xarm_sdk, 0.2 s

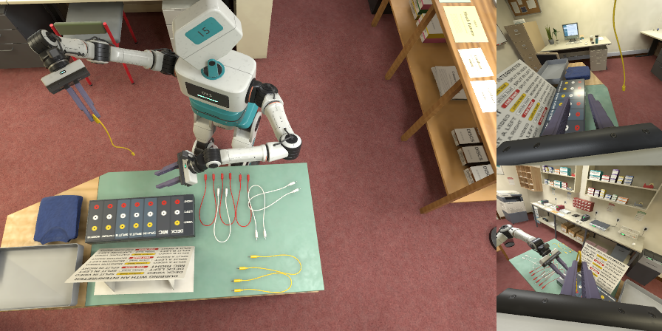R 526 -202 576, 47 73 -50, 84 -54 0, 10. L 573 -22 267, 46 -74 -50, -85 -53 0, 44. Base. Camera 856 437 1507, -35 -11 -93, -36 93 2
right.set_servo_cartesian([525.9, -202.1, 575.6, -180.0, -60.2, 57.5])
right.set_gripper_position(70)
left.set_servo_cartesian([572.8, -22.0, 266.9, -180.0, -60.2, -58.0])
left.set_gripper_position(293)
base.move(0.0, 0.0, 0.0)

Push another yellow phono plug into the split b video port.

right.set_servo_cartesian([526.0, -202.2, 575.7, -180.0, -60.2, 57.5])
right.set_gripper_position(0)
left.set_servo_cartesian([572.9, -22.3, 266.6, -180.0, -60.1, -58.0])
base.move(46.0, 0.0, 0.0)
